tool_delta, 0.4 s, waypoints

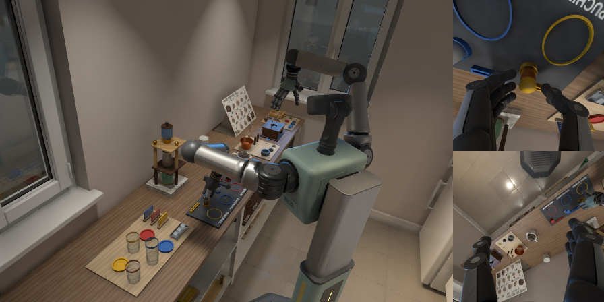R 369 637 1564, 0 100 0, -87 0 -50, 126, tips 0 -75 145, 23 74 147, 0 74 147, -23 74 147. L -8 1125 1368, -25 97 6, -19 2 -98, 42, tips 0 31 145, 23 -29 146, 0 -29 146, -23 -29 146. Base. Camera 1198, 5 52 85, 100 -9 0

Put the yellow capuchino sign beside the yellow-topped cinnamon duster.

R500500500 L471524474505504526485t500491500i500508500m500509500r500508500 B500500500
